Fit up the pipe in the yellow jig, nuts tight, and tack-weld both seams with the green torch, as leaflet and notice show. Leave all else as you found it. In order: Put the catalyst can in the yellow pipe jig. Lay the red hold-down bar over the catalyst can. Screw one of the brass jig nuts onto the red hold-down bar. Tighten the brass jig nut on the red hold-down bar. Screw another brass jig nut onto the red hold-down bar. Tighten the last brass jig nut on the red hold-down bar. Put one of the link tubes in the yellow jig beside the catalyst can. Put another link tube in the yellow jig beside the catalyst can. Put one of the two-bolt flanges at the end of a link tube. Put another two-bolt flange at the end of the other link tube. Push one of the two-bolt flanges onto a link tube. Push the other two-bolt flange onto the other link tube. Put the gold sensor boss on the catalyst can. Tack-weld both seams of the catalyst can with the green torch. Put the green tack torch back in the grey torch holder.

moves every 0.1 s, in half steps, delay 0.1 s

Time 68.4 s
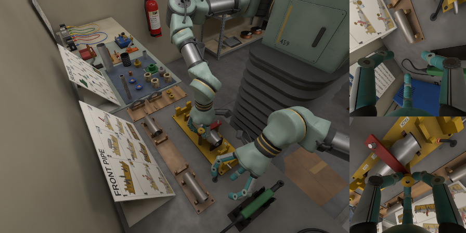C550 R519643347500600499430499428024t500480646i517510646m483509646e507551408 L532630292448582476567557548068t500542647i536479647m464479647e624573266

R504496499500650500500
R504496499500650500500t500510496i487494494m513492493
R504496499500650500500t500503499i496498498m505497498
R504496499498636500500t500499500i501500500m499500500
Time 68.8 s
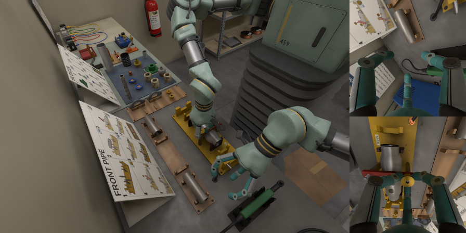C550 R519643347500600500400500499024t500480646i517510646m483509646e510545405 L532630292448582476567557548068t500542647i536479647m464479647e624573266

R504496499498562500500t500498500i502501500m499501500
R506498500500476500500t500497500i503502500m498501500
R504500501500404500500t500497500i503502500m498501500
R505500503500368502500m498500499
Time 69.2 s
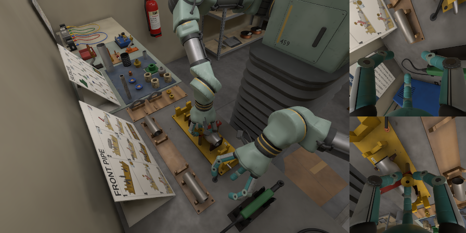C550 R519642347499600499412500547028t500478646i519510646m480511647e512541403 L532630292448582476567557548068t500542647i536479647m464479647e624573266

R502500501500354502500
R504500501500350502500t500499500i501501500m499501500
R504500499500350502500t500499500i502501500m499502500
R504500499500350502500t500498500
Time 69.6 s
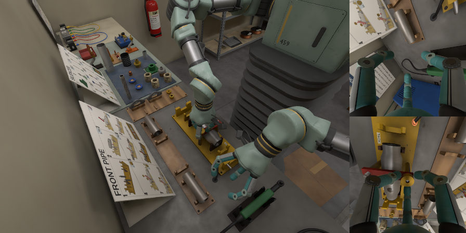C550 R519643347500600499404499473034t500475646i521512646m478511646e509547407 L532630292448582476567557548068t500542647i536479647m464479647e623573266

R504500501500350502500m499501500
R504498501500350502500
R504500501500348502500
R504498499500348502500
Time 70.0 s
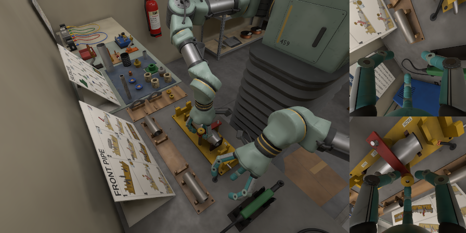C550 R519643347500600499451499413037t500473646i523513646m477513646e506554410 L532630292448582476567557548068t500542647i536479647m464479647e624573266

R504500499500348502500
R504500499500350502500
R504500499500350502500
R504498499500350502500
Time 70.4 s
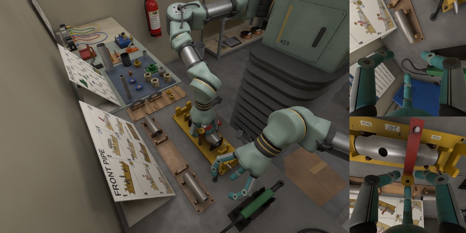C550 R519643347500600499529499404037t500473646i523513646m477513646e505560412 L532630292448582476567557548068t500542647i536479647m464479647e624573266

R504498501500350502500
R504498501500350502500
R504500501500350502500
R504500499500348502500
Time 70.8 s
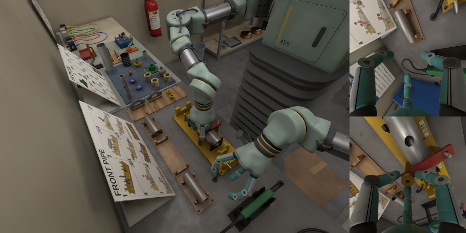C550 R519643347500600499589499454037t500473646i523513646m477513646e505566414 L532630292448582476567557548068t500542647i536479647m464479647e624573266

R504500499500348502500
R504498499500348502500
R504498499500350502500
R504498499500350502500
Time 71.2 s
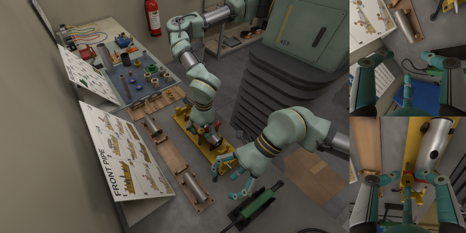C550 R519643347500600499595500532037t500473646i523513646m477513646e505571415 L532630292448582476567557548068t500542647i536479647m464479647e624573266

R504500499500350502500
R506500500500350502500
R504500501500348502500
R504498501500348502500t500504500i497499500m503499500
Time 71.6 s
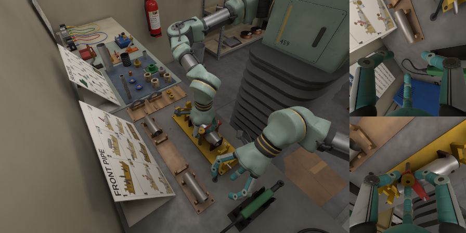C550 R519643347500600499544500590037t500473646i523513646m477513646e506576415 L532630292448582476567557548068t500542647i536479647m464479647e624573266

R504498499500348502500i496498500m503498500
R504498499500356502500t500504500m503498500
R506498499500394500500t500504500i497498500m503498500
R506500499500438500500t500504500i497498500m504498500
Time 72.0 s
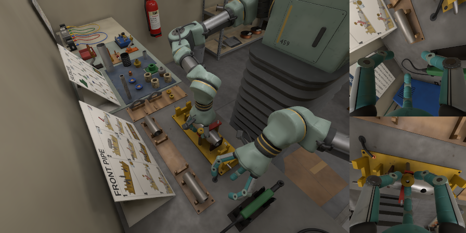C550 R519643347500600500466500594031t500477646i520512646m480512646e507581416 L532630292448582476567557548068t500542647i536479647m464479647e624573266

R504498499t500504498i495497498m505497498
Rt500513494i483490491m517491491
Rt500520489i474485483m526486483
Rt500518490i477486485m523487485
